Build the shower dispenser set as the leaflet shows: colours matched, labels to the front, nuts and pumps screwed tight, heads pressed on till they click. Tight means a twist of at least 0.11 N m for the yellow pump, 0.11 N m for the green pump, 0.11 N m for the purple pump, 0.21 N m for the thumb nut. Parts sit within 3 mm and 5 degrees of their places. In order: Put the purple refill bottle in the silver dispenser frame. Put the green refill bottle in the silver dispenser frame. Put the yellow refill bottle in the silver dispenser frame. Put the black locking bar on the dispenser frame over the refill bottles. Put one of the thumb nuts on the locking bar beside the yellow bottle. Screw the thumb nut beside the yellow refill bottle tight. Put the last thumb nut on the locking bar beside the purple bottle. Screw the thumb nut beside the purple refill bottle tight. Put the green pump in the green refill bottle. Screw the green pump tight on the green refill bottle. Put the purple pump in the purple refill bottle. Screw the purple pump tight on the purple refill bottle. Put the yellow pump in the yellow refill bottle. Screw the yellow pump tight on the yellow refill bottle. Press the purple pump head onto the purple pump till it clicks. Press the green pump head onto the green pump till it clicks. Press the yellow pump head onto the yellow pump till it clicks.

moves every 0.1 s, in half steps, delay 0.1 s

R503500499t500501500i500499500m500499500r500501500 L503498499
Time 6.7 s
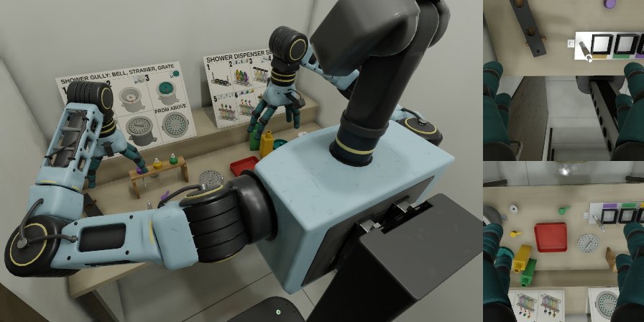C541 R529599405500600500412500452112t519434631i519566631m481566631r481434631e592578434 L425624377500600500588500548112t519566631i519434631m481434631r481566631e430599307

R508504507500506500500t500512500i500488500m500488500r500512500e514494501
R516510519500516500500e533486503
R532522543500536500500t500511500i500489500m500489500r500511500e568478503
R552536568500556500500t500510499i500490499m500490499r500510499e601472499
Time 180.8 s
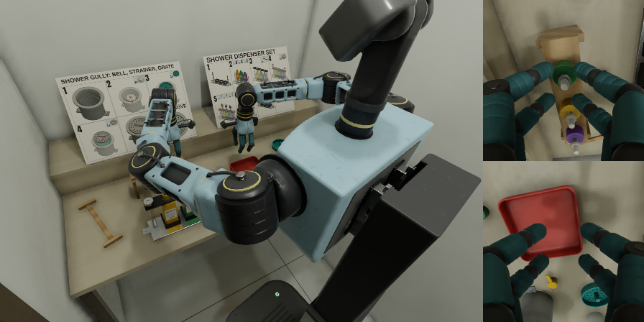C541 R510659456500600500465500594031t518476631i519524631m481524631r481476631e586593459 L446656435500600500537500407018t519517631i519483631m481483631r481517631e459603359

L501528496
hold
hold
hold
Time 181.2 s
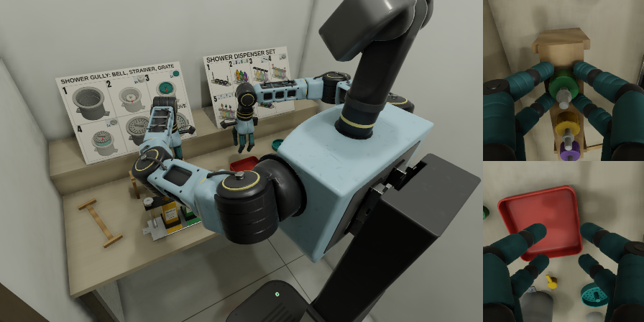C541 R510659456500600500465500594031t518476631i519524631m481524631r481476631e586593459 L446662435500600500542500409018t519517631i519483631m481483631r481517631e460605359

Lt500495500i500505500m500505500r500496500
hold
L501498498t500495500i500505500m500506500r500496500
L501484498t500495500i500505500m500505500r500496500
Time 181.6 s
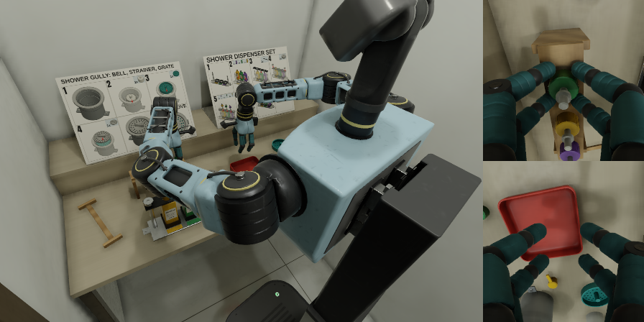C541 R510659456500600500465500594031t518476631i519524631m481524631r481476631e586593459 L446662435500600500542500409012t519514631i519486631m481485631r481515631e460605359

L501464498t500499500i500501500m500502500r500499500
L503426497t500497498i500505498m500505497r500495498
L504392495t500494497i500510496m500510495r500490496e484456502
L506364490500496500500t500492496i500512494m500512494r500488495e478442500
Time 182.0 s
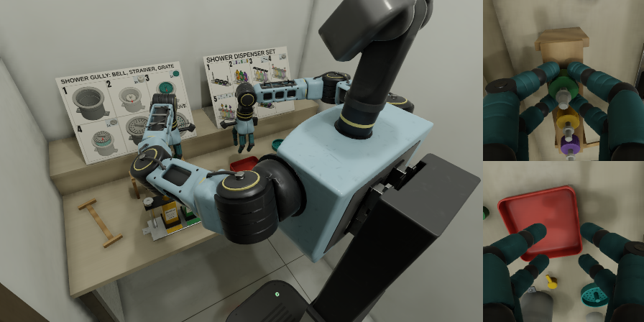C541 R510659456500600500465500594031t518476631i519524631m481524631r481476631e586594459 L446658435500600500542500409006t519511631i519489631m481489631r481512631e459604359

L510354480500490500500m500510496r500490496e477444493
L524364456500474500500i500509496e470462473
L538384427500456500500r500491496e457468446
L553408394498436499500e443462415
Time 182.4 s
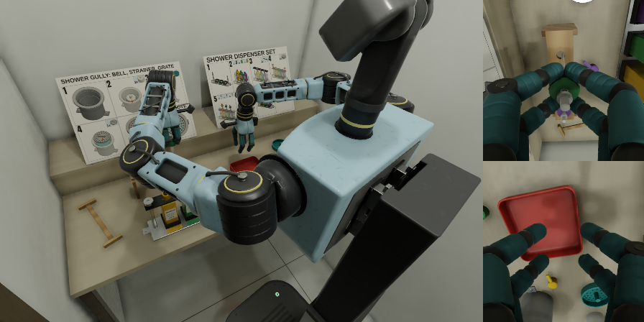C541 R510659456500600500465500594031t518476631i519524631m481524631r481476631e586594459 L447637433500600501546501411000t519508629i519492629m481492629r481509630e455596357

L565430369498422499500e438448391
L575446355497414497500e442438376
L579460351497412497500e453432374
L572480363496420494500e469452389
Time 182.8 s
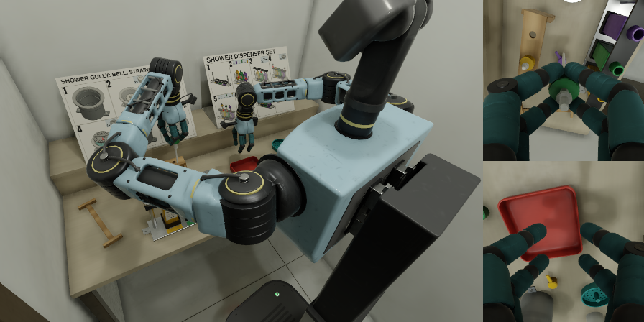C541 R510659456500600500465500594031t518476631i519524631m481524631r481476631e586594459 L455624416498600502574503433000t519508629i519492629m481492630r481509630e445590342

L561500384496432494500e483474413
L543516418495452496500
L528524451497470497500
hold
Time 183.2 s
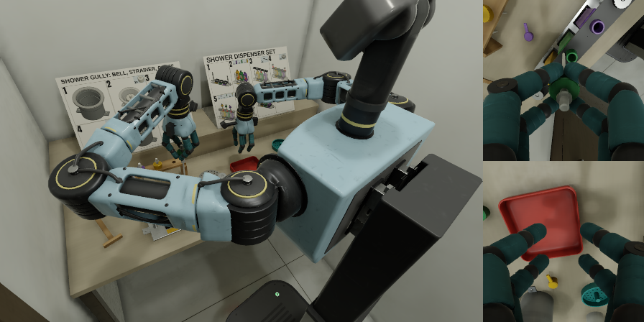C541 R510659456500600500465500594031t518476631i519524631m481524631r481476631e586593459 L464622399499600502593502463000t519508629i519492629m481492630r481509630e441584326

L509512488
hold
hold
L503500497498500499500
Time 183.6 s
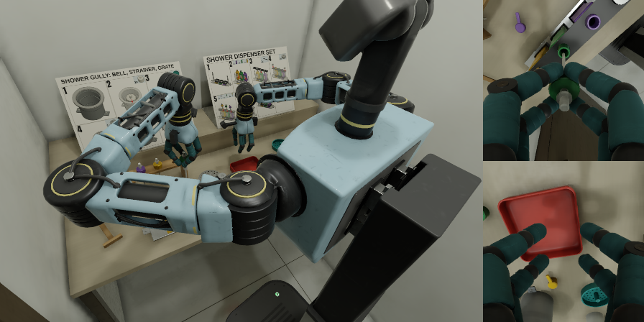C541 R510659456500600500465500594031t518476631i519524631m481524631r481476631e586593459 L466625394500600500596501472000t519508629i519492629m481492630r481509630e440585324

hold
hold
L501508498
L501520498
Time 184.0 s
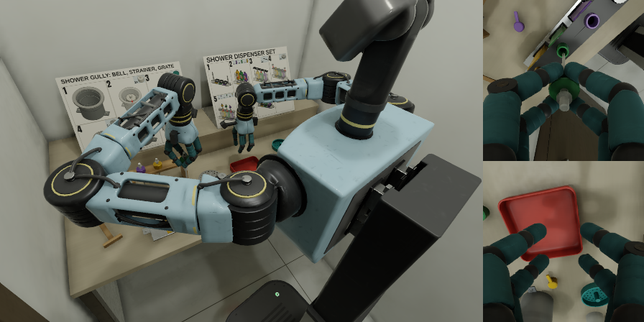C541 R510659456500600500465500594031t518476631i519524631m481524631r481476631e586593459 L466625394500600500596500472000t519508629i519492629m481492630r481509630e440585324

L501540498
L500560500
L500578500
L501590498
